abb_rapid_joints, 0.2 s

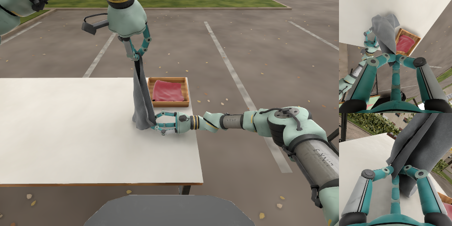R joints 74 21 -118 66 -132 -60 -32, 544 65 895, 0 100 -4, 100 1 0, 12, tips 0 -14 146, 12 7 146, -12 7 146. L joints 112 24 -81 88 -130 121 78, 568 98 1185, 34 -3 -94, 54 82 17, 0, tips 0 8 145, 7 -3 145, -8 -3 145. Torso joints 360. Base. Head 0 45. Camera 109 0 1397, 70 0 -71, 0 -100 0
T_ROB_R: MoveAbsJ [73.9,20.5,-118.3,65.7,-131.8,-60.0,-32.2], vmax, fine, tool0;
T_ROB_R: g_MoveTo 11.5;
T_ROB_R: Set_thumb [0.0,-13.9,146.0];
T_ROB_R: Set_index [11.9,7.1,145.8];
T_ROB_R: Set_middle [-11.7,6.8,145.6];
T_ROB_L: MoveAbsJ [111.6,24.1,-81.1,88.2,-129.9,121.3,78.2], vmax, fine, tool0;
T_ROB_L: g_MoveTo 0.1;
T_ROB_L: Set_thumb [0.0,8.0,145.2];
T_ROB_L: Set_index [7.3,-3.1,144.9];
T_ROB_L: Set_middle [-7.7,-2.7,144.9];
Set_torso [360.3];
Set_base [0.0,0.0,0.0];
Set_head [0.1,44.9];

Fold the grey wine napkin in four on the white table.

T_ROB_R: MoveAbsJ [74.0,20.9,-118.3,66.6,-131.9,-59.3,-32.8], vmax, fine, tool0;
T_ROB_R: g_MoveTo 0.0;
T_ROB_R: Set_thumb [0.0,-7.5,142.9];
T_ROB_R: Set_index [3.5,2.0,141.1];
T_ROB_R: Set_middle [-3.7,1.8,140.9];
T_ROB_L: g_MoveTo 0.0;
T_ROB_L: Set_thumb [0.0,0.8,141.1];
T_ROB_L: Set_index [-4.3,2.2,138.8];
T_ROB_L: Set_middle [4.4,2.4,137.9];
Set_base [0.1,0.2,0.0];
Set_head [0.2,44.9];
